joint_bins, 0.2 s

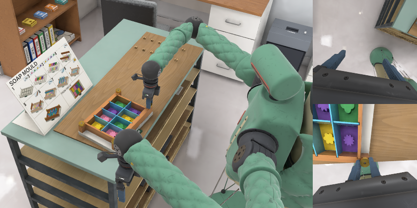R joints 92 40 -85 125 -85 94 -99, 592 -67 87, 0 0 -100, 7 -100 0, 25. L joints 24 116 -8 128 119 -89 30, 467 509 263, 0 0 -100, 0 -100 0, 110. Torso joints 509. Base. Camera 202 1159 1289, 20 -70 -68, -95 -32 5

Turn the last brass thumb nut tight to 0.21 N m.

128 128 126 128 127 127 211 0 128 128 127 129 127 129 128 255 131 128 128 128
